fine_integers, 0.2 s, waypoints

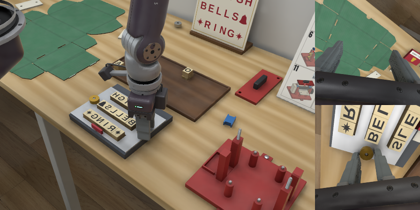R 243 -365 836, 0 1 -100, 100 9 0, 30. L 459 198 1052, 0 0 -100, 0 100 0, 94. Base. Camera -277 -563 1396, 71 23 -66, 30 -95 -1
24349,-36522,83609,-21164,-23165,-112,2995,45884,19799,105206,0,-31395,-23,9400,0,0,0

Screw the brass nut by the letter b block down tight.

24637,-36469,83552,-16977,-26361,-89,1595,45850,19741,105233,-1,-31406,-12,9400,-6,-4,2
